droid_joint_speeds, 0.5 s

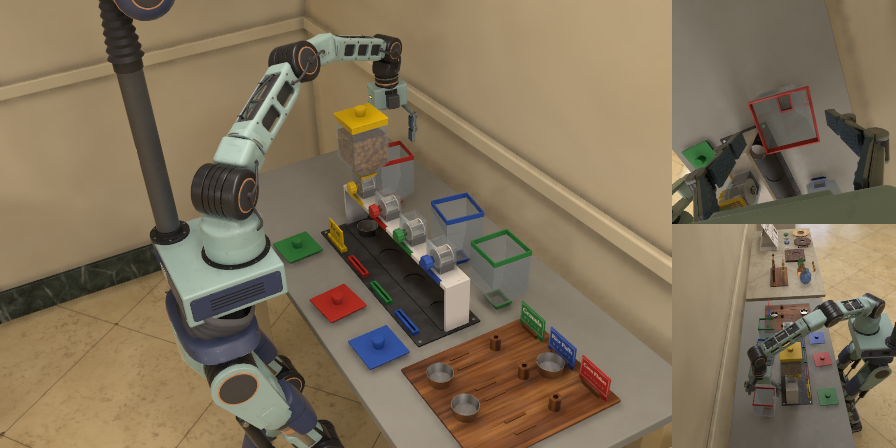R joints -41 62 -22 50 21 71 -60, 601 348 946, 0 0 -100, 99 -13 0, 126. Torso joints 391. Base. Camera -270 -1274 1945, 32 76 -57, 90 -44 -8

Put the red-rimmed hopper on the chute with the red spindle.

[0.02, 0.09, 0.03, 0.01, 0.00, -0.11, -0.01, 0.09, 0.000, 0.000, 0.000, 0.000]
